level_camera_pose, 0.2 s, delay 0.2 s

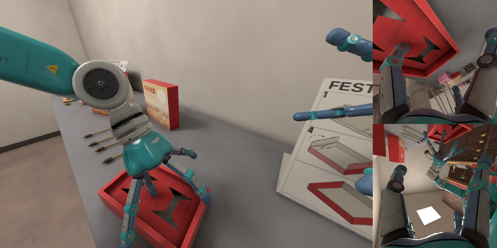R 186 54 140, -97 17 17, -23 -58 -78, 126, tips 0 -73 123, 92 0 112, 0 73 123, -92 0 113. L -22 229 139, 47 84 -27, 48 1 88, 126, tips 0 97 106, 68 0 123, 0 -98 106, -68 0 123. Base. Head -8 29. Camera 314, 0 49 87, 100 0 0
R546514285403517517477442422126t500500500i500500500m500500500r500500500 L495557285547584473548501588126t500500500i500500500m500500500r500500500 B500500500 E500500

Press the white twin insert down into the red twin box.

Ri504500496r497500497 L495559285547584473548501588126t500501499
